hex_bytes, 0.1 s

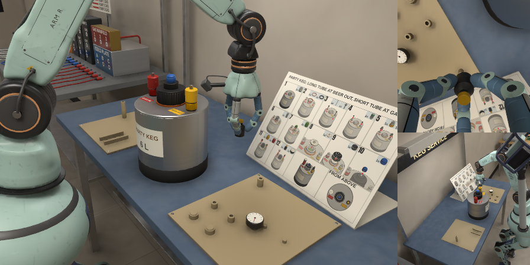R 109 372 811, 1 100 1, 41 -1 91, 21, tips 0 -18 147, 16 9 147, -16 9 147. Base. Camera 556, 0 43 90, 100 -1 0

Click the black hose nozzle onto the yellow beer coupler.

8A382571280D8016B7F50800800800800800800800800800800800800
